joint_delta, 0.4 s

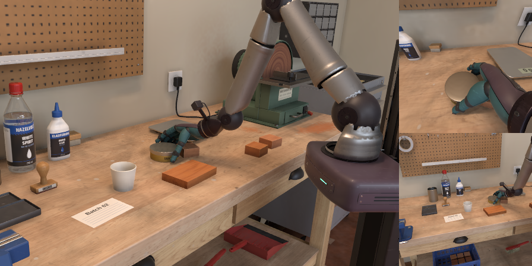R joints 46 44 7 118 -9 -39 46, 514 -293 23, 63 15 -76, 37 -92 13, 96, tips 16 -9 124, 21 114 120, 4 98 125, -12 115 117, -28 112 97. Torso joints 702. Camera 565 968 490, -11 -95 -30, -99 10 5

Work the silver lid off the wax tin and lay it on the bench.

R500500500500500500500486t500504500i500500500m501492500
